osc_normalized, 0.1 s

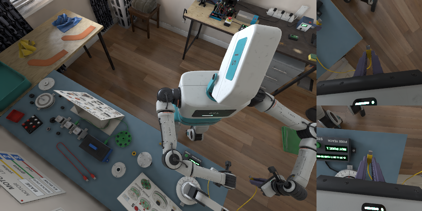R 444 68 73, -5 5 -100, 59 81 1, 15. L 477 300 129, -8 -5 -100, -44 90 -1, 15. Base. Camera 407 -297 1100, -42 2 -91, 2 100 1

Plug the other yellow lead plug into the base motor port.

[-0.026, 0.020, 0.057, 0.025, 0.027, -0.105, 1.00, -0.027, 0.042, 0.038, -0.015, 0.019, 0.098, 1.00, 0.000, 0.000, 0.000]
